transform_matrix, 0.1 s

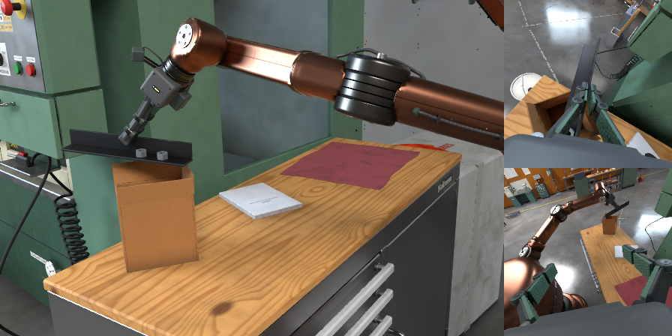R 508 -98 494, 2 88 -47, 100 -1 3, 138. L 847 618 256, 64 25 -73, 40 -92 4, 4. Camera -146 1268 539, 66 -68 -30, -73 -69 -4
right matrix: -0.021 1.000 0.024 0.508 0.468 -0.011 0.884 -0.098 0.884 0.029 -0.467 0.494; gripper: 0.138
left matrix: 0.657 0.402 0.638 0.847 0.315 -0.915 0.252 0.618 0.685 0.036 -0.727 0.256; gripper: 0.004

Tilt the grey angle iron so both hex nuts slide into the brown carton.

right matrix: -0.022 0.999 0.024 0.507 0.467 -0.012 0.884 -0.099 0.884 0.031 -0.466 0.494
left matrix: 0.642 0.401 0.653 0.845 0.337 -0.913 0.228 0.619 0.688 0.074 -0.722 0.260; gripper: 0.000
